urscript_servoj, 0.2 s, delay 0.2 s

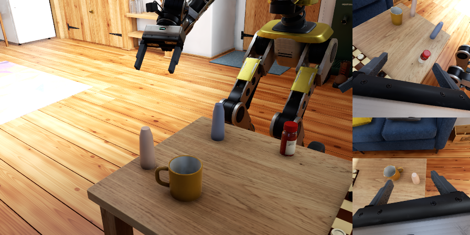R joints 46 18 -37 86 -155 69 20, 638 -109 279, 70 20 -68, 27 -96 0, 92. L joints -2 54 9 95 99 -74 114, 429 350 230, 38 -66 -65, -87 -49 -2, 110. Torso joints 186. Camera 1254 462 533, -70 -57 -44, -62 78 -3
servoj([0.8026, 0.3098, -0.6453, 1.4965, -2.7087, 1.2101, 0.3552]) # right
rq_move(42) # right
servoj([-0.0367, 0.9478, 0.1505, 1.6567, 1.7215, -1.2889, 1.9909]) # left
rq_move(0) # left
set_torso([0.186])

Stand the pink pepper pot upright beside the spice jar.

servoj([0.8032, 0.3001, -0.6275, 1.5007, -2.7129, 1.2265, 0.3426]) # right
servoj([-0.0360, 0.9542, 0.1560, 1.6641, 1.7253, -1.2932, 2.0008]) # left
set_torso([0.162])
